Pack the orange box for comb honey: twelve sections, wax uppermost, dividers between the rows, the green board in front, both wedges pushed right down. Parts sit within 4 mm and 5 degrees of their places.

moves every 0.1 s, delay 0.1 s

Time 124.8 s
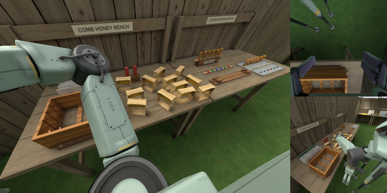C545 R414569244500600500406500465120e457536318 E480545

hold
B504498500
B514491502
B528483504
B540476505
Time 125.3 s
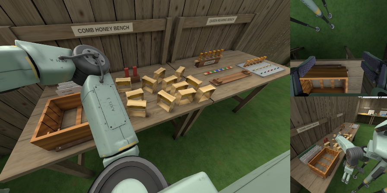C544 R414569244500600500406500465120e457537317 E480545

B545473505
B546472505
B541475505
B531481504
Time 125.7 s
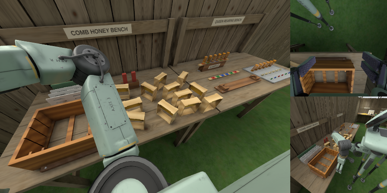C545 R414569244500600500406500465120e456536315 E480545

B518489502
hold
hold
hold
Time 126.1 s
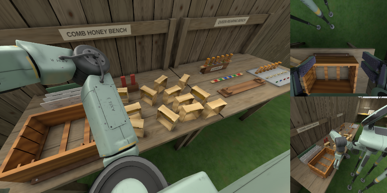C545 R414569244500600500406500465120e457536318 E480545

hold
hold
hold
hold
E507501
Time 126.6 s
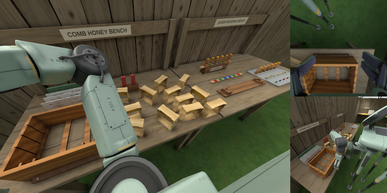C545 R414569244500600500406500465120e457536318 E480545

E530504
E561508
E588511
E596512
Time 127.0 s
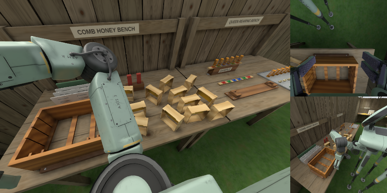C545 R415569253500600500403500475120e466536322 E486546

E582511
E553507
hold
hold
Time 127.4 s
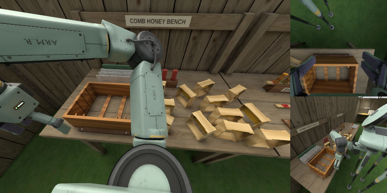C548 R429568281500600500401500511120e500535328 E506548

hold
hold
hold
hold
R507502502500504500460
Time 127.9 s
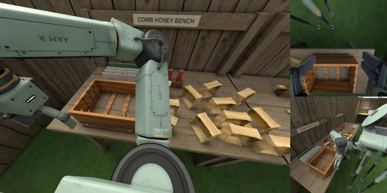C548 R430568283500600500401500514120e504535328 E508549

R515503504500509500460
R523505507500514500460
R528506508500517500460
R530506508500519500460
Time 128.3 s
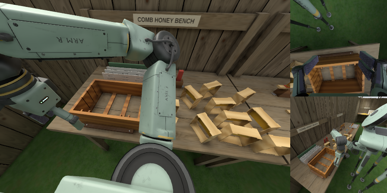C548 R438569285500600500404500530105e511536328 E508549

R530506508500520500460
R530507509500519499467
R531507509500519499500
R531507509500519500500
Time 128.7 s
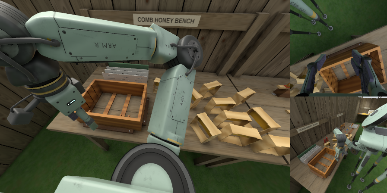C548 R451572289500600500417500556069e528537325 E508549

R531506508500520500500
R530506508499519499500
R530507509500519499500
R531507509500519499500
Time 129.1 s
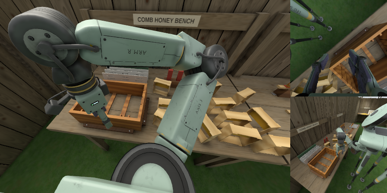C548 R463575292500600500434500575059e545541318 E508549

R532507509500520500500
R531506509500520500500
R530506509500519499500e536502465
R530507508500518499500e535497457
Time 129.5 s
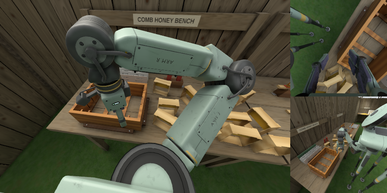C548 R478578297499600500462500592059e561546308 E508549

R531507508500519499500e532502459
R531507509500520500500e528505460
R531507509500520500500e526499453
R531506508500519499500e522499454
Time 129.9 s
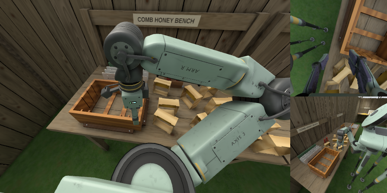C548 R491581300499600500490500599059e575547291 E508549

R531506508500519499500e518503459
R530507509500519500500e514499456
R530507509501519500500e511496454
R531507508501519499500
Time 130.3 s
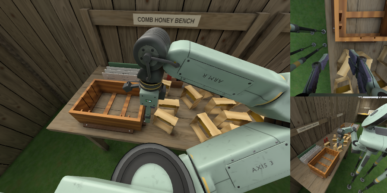C548 R504584304500600499519501598059e583547271 E508549

R530507509500519499500
R528508509500518500500
R527510508500517500500
R522511506501514499500
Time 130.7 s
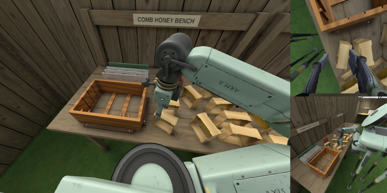C548 R517588308499600499545501589059e587550257 E508549

R516512504501510499500e499496480
R508511502500505500500e497490483
R503509500500502500500e496490489
R500505500
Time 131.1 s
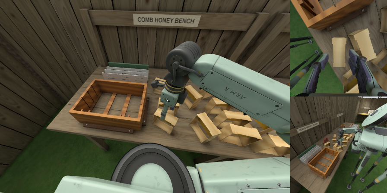C548 R523593309499600499556501583059e587549249 E508549

hold
hold
R500510501
R500521502500499500500
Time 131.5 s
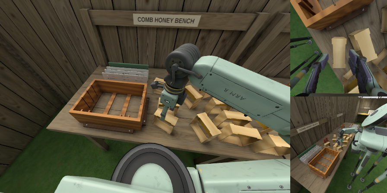C548 R523594309500600500556500583059e587548247 E508549

R499526502
R499524500500499500477
R500516500
R500508500
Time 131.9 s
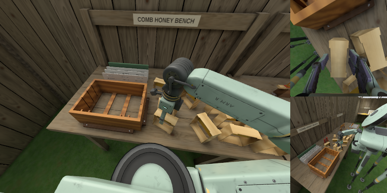C548 R523604310500600499555501583058e588552248 E508549

R500503500
hold
hold
R500488500
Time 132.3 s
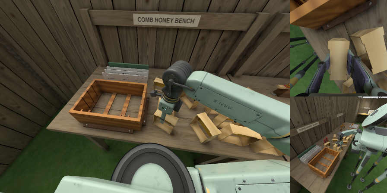C548 R523605310500600500555500583039e588553248 E508549

R500475500500500500496
R500462500
R499452501
R494448503500500500500
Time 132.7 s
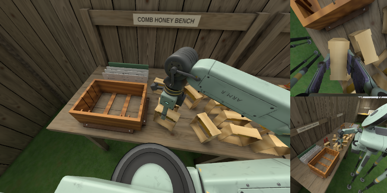C548 R523593310500600500555500583039e587549248 E508549

R488448507501499500500
R479453512501497499500
R471459516501496499500e486478541
R463470520502495500500e483482548
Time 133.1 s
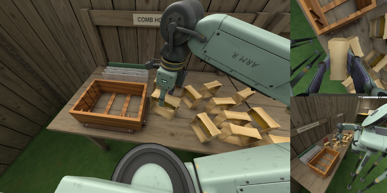C548 R516571314501600501553498585039e582538254 E508549

R458481524503494500500
R454489526503494499500e475482548
R453495526503493500500e475494555
R452499527503493500500e473504560
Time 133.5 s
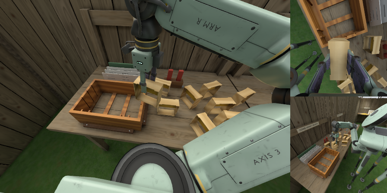C548 R498564324502600505546495589039e573529274 E508549

R452501527504494500500e469503555
R453501526504494500500e466505551
R452500526504493500500e463501544
R452501527503493499500e459504543
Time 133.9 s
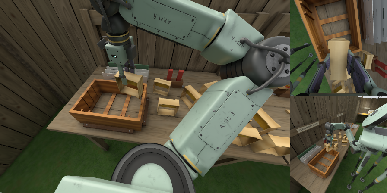C548 R477564335502600509536491593039e560530298 E508549

R453501527503494499500e457506540
R452501527503494500500e456503533
R452501527504493500500e456498525
R452501526504493499500
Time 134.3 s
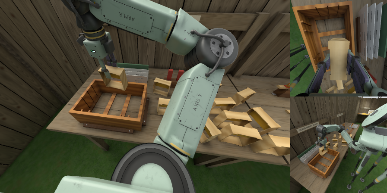C548 R457564346502599512527487595039e541531315 E508549

R452501526504493499500
R454502526504494499500
R459503524504495499500
R468506518503495500500
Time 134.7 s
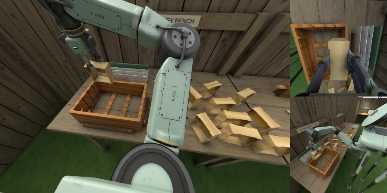C548 R437564357503598517518483597039e521530322 E508549

R476510514502496500500
R487512509
R496510503
R500505500
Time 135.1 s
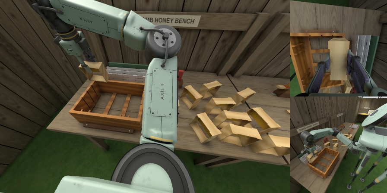C548 R429568362503598519514480597039e511531325 E508549

hold
hold
R500512500
R500525500499499500500
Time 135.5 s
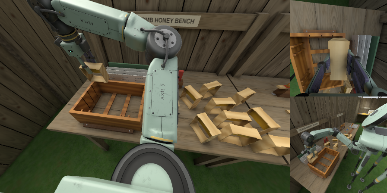C548 R429569362503598520514480597039e511532326 E508549

R500535501
R500540501
R500543500
R500543500
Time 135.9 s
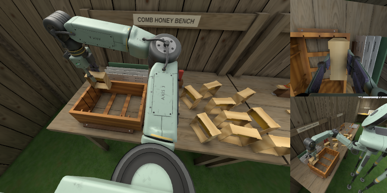C548 R429585362503598519513481597039e513538329 E508549

R499540501
R498531502
R498521502
R498512502
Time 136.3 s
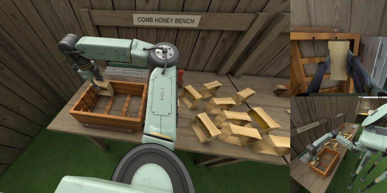C548 R428601363503598519513481597039e515545331 E508549

R499505501
hold
hold
R500500500500500500510
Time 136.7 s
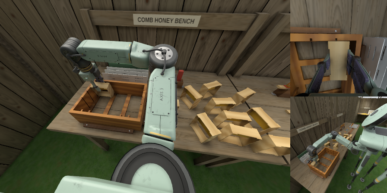C548 R428603363503598519513481597039e514546332 E508549

R500500500500500500508
hold
hold
R500494500
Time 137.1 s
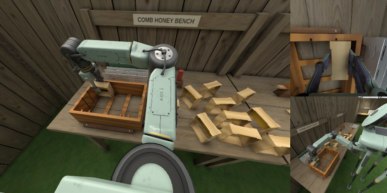C548 R428603363503598519513481597047e514546332 E508549

R500483500
R501470500
R502458501
R513459502500501500500
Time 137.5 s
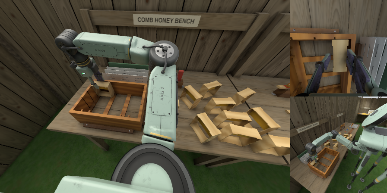C548 R428596363503598519513481597047e514543331 E508549

R531470503499503501500
R546483505497504501500
R551493506497504501500e541504490
R552498506497504500512
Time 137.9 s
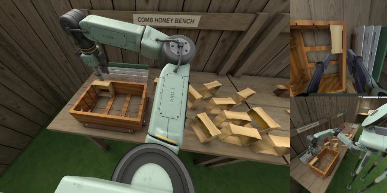C548 R442582365502599517517483597047e523538327 E508549

R551500505497504500500
R552500506497504501500
R552501506497504501500
R552501506496504500500
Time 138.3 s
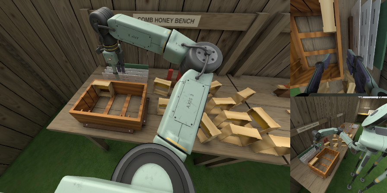C548 R465582367501599513523487596047e541541321 E508549

R551500505496504500500
R552500506497504500500
R552500506497504500500
R553500506497505500500
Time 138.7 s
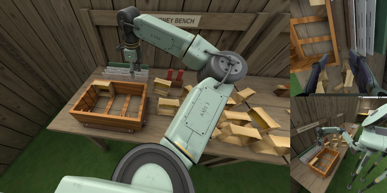C548 R487582370501600508529492595059e555544313 E508549

R551500506497505500500
R553501506497504500500
R552501506497504500500
R547506505497504500500
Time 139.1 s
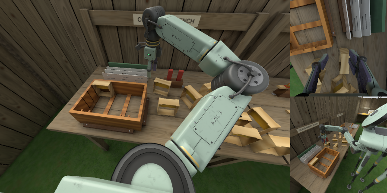C548 R510582372500600503535497594059e565546305 E508549

R542513504498503500500
R531519503499502500500e510502488
R516522502e506498491
R506520501500501499500
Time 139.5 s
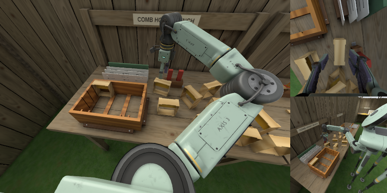C548 R526588374499600500539500592059e570549299 E508549

R501514500
R500507500
hold
hold
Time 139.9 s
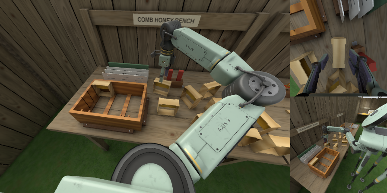C548 R527593374500600500540500592059e572550298 E508549

hold
R500511500
R500521501
R500526501
R500524500499499500477
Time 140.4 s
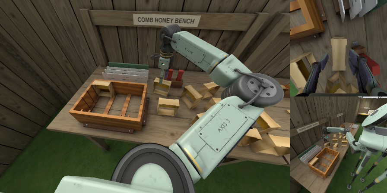C548 R527598374500600500540500592059e573552298 E508549

R500516500
R500509500500500500500
hold
hold
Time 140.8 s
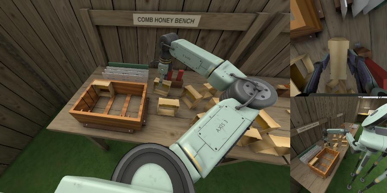C548 R526605374500600500539500592049e573556298 E508549

hold
hold
R500488500
R500475500500500500496
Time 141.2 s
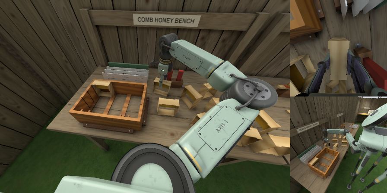C548 R527605374500600500539500592039e574556298 E508549

R500461499
R498451499
R493446497501499500500
R487448495502498500500
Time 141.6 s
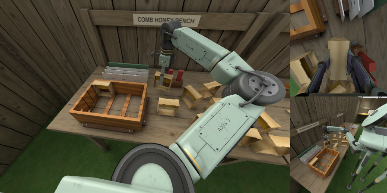C548 R526590374500600500539500592039e571548298 E508549

R478453491502496499500
R470460487503495499500
R461471484505494499500
R456481482505493499500
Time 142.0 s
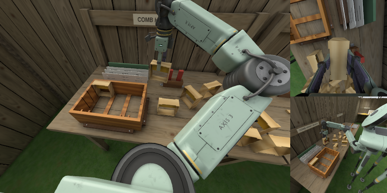C548 R517569370501600504534496594039e566538298 E508549

R451490480505492499500
R451497480505492499500
R453500480506492498500
R458502482505493499500e489505516
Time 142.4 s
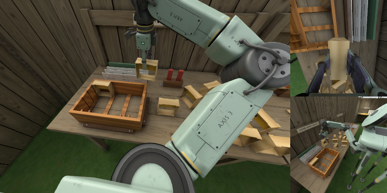C548 R497564362502599512523487596039e561532299 E508549

R465506485504494499500e491511519
R475510490503496499500
R487510495501498500500
R496509498
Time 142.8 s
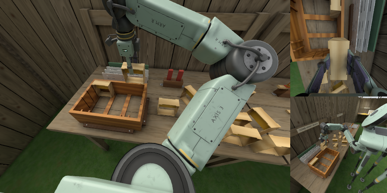C548 R482567355504598519514480597039e557534304 E508549

R500506500
hold
hold
R500511500
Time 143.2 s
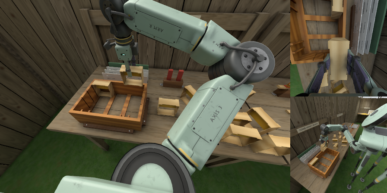C548 R481569355503598519514480597039e557535305 E508549

R500524500
R500534500
R500540500
R501544500
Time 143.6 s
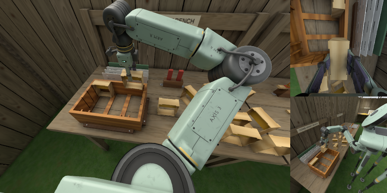C548 R481578355503598519514480597039e559538306 E508549

R501544500
R502539501
R502531502
R502521502
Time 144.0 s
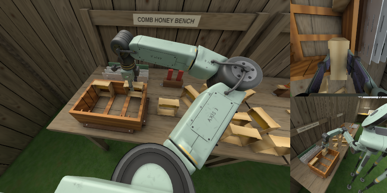C548 R481596355503598519514480597039e562546307 E508549

R502512501
R501505500
hold
hold
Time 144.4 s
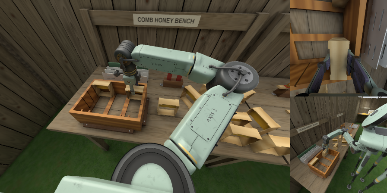C548 R482603355503598519514480597039e563549308 E508549

R500500500499499500510
R500500500499499500508
R500500500500500500500
hold
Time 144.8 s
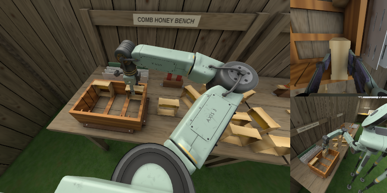C548 R482603355503598519513481597047e563549308 E508549

R500494500
R500485500
R500472501
R499461503
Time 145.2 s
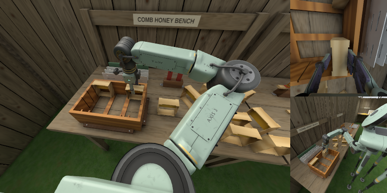C548 R482598355503598519513481597047e563548307 E508549

R493464513498500500500
R484478529496500500500
R478493540494500501479
R476499545494500501500
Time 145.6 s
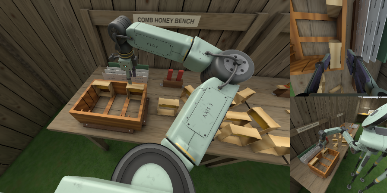C548 R477586364502599515513485598047e556542311 E508549

R477501544494500501500
R477501545494500501500
R478502542495500501500
R480503538496500500500
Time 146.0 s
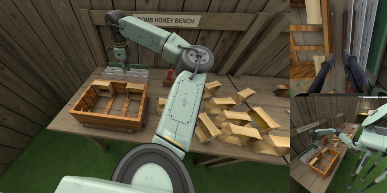C548 R468586383501600504514496599026e538544323 E508549

R484505530498500500500
R489510521499501500500
R494513513
R498512505500500500500
